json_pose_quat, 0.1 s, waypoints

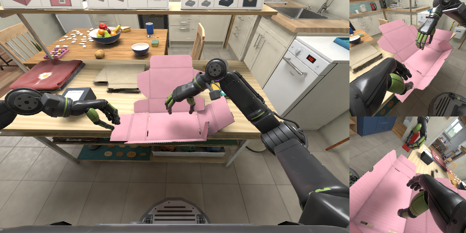R 481 -23 881, 0 5 -100, 1 100 5, 73, tips 15 3 124, 21 91 125, 4 91 125, -12 91 122, -27 89 109. L 386 224 915, -22 -46 -86, -89 45 -2, 11, tips 15 -34 124, 21 -60 125, 4 -60 125, -12 -60 122, -28 -62 109. Base. Head 0 50. Camera 100 3 1302, 64 0 -77, 0 -100 0
{"right": {"position": [0.481, -0.023, 0.881], "rotation": [0.001, -0.005, -1.000, -0.024], "gripper": 0.073, "thumb": [0.015, 0.003, 0.124], "index": [0.021, 0.091, 0.125], "middle": [0.004, 0.091, 0.125], "ring": [-0.012, 0.091, 0.122], "little": [-0.027, 0.089, 0.109]}, "left": {"position": [0.386, 0.224, 0.915], "rotation": [0.222, 0.501, -0.823, 0.147], "gripper": 0.011, "thumb": [0.015, -0.034, 0.124], "index": [0.021, -0.060, 0.125], "middle": [0.004, -0.060, 0.125], "ring": [-0.012, -0.060, 0.122], "little": [-0.028, -0.062, 0.109]}, "base": [0.000, 0.000, 0.000], "head": [0.000, 0.873]}

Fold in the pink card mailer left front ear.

{"right": {"position": [0.487, -0.017, 0.840], "rotation": [-0.002, 0.002, -1.000, -0.004], "little": [-0.028, 0.092, 0.108]}, "left": {"position": [0.364, 0.223, 0.896], "rotation": [0.241, 0.575, -0.756, 0.198], "gripper": 0.010, "index": [0.021, -0.059, 0.126], "middle": [0.004, -0.060, 0.126], "ring": [-0.012, -0.061, 0.122]}, "head": [-0.010, 0.868]}
